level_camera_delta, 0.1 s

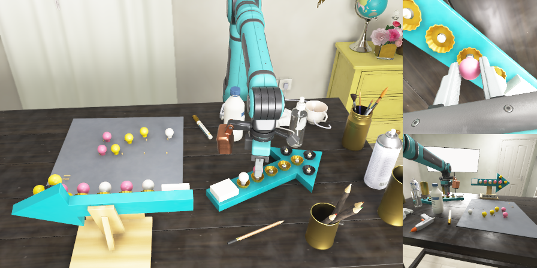R 162 769 855, 0 100 0, -15 0 -99, 27. Camera 834, 0 60 80, 100 0 0

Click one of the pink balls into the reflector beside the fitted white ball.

R500505500500500500492
